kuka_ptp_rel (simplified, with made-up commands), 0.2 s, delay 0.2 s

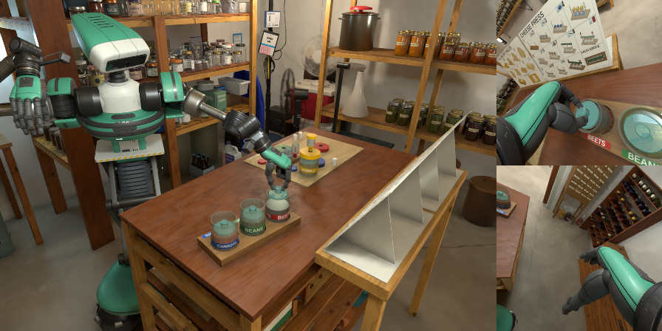R joints 99 64 -47 128 -93 109 -122, 375 -211 359, 0 0 -100, 100 0 0, 96, tips 15 -12 123, 21 106 124, 4 106 125, -13 107 122, -28 104 102. L joints 62 50 -37 79 27 -98 67, 589 463 142, 1 0 -100, -48 -88 0, 8, tips 16 -31 124, 16 -62 125, 7 -45 63, -10 -42 56, -22 -42 51. Torso joints 286. Base. Camera 1440 76 686, -85 28 -45, 31 95 0

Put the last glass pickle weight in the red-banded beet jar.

R: PTP_REL {A1 -0.04, A2 0.06, A3 0.01, A4 0.02, A5 0.00, A6 -0.04, A7 -0.02}
L: PTP_REL {A1 -1.09, A2 -0.13, A3 -0.09, A4 -0.25, A5 -0.31, A6 1.09, A7 0.56}
L: GRIP(0.0)
